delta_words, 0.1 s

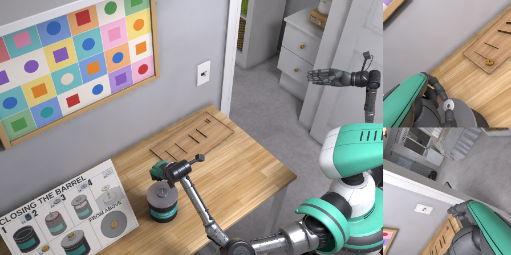R 539 1079 1336, -96 1 -26, -24 39 89, 96, tips 15 -12 123, 21 106 124, 4 106 125, -13 107 122, -28 104 102. L -82 1242 914, -2 100 2, 59 3 -81, 9, tips 18 -30 107, 18 -63 108, 6 -44 64, -10 -42 57, -21 -41 52. Base. Camera 1394, 1 72 69, 100 -1 0

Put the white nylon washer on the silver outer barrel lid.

R right 0 L left 13 down 2 near 29 tipnear 1 tipright 1 close 9t500497498i501505498m500500500r500500500l501501501
